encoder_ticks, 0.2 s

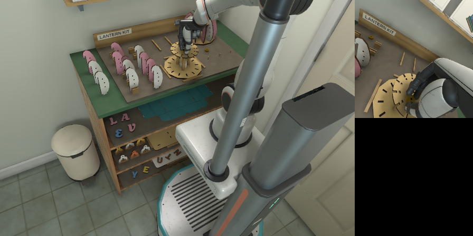R joints 9 -8 134 -12 21 5, 536 -64 1013, 0 1 -100, 97 -24 0, 14, tips 21 47 177, 33 83 178, 9 83 178, -14 61 80, -31 60 72. Torso joints 533. Base. Camera -336 526 1699, 55 -37 -75, -49 -87 7
2155,1954,3568,1910,2283,2106,14,21,47,177,33,83,178,9,83,178,-14,61,80,-31,60,72,533,0,0,2048

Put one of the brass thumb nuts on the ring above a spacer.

2127,1957,3567,1731,2310,2335,0,21,58,174,32,74,176,9,81,177,-14,61,80,-30,59,72,533,0,0,2048
